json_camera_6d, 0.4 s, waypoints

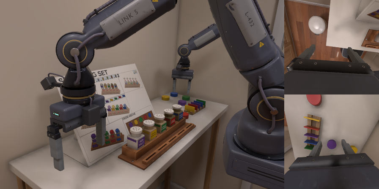R 218 -20 1216, -3 96 29, -94 -13 32, 66. L -135 126 489, -3 96 29, 54 -23 81, 110. Base. Camera 427, 3 -96 -29
{"right": {"position": [0.218, -0.020, 1.216], "rotation": [-0.348, 0.261, -0.901, -0.937, -0.129, 0.324], "gripper": 0.066}, "left": {"position": [-0.135, 0.126, 0.489], "rotation": [-0.840, -0.185, 0.510, 0.541, -0.230, 0.809], "gripper": 0.110}, "base": [0.000, 0.000, 0.000]}

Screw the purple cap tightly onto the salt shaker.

{"right": {"position": [0.238, 0.001, 1.268], "rotation": [-0.276, 0.272, -0.922, -0.961, -0.112, 0.254], "gripper": 0.066}, "left": {"position": [-0.135, 0.126, 0.488], "rotation": [-0.840, -0.186, 0.509, 0.541, -0.230, 0.809], "gripper": 0.110}, "base": [0.000, 0.000, 0.000]}
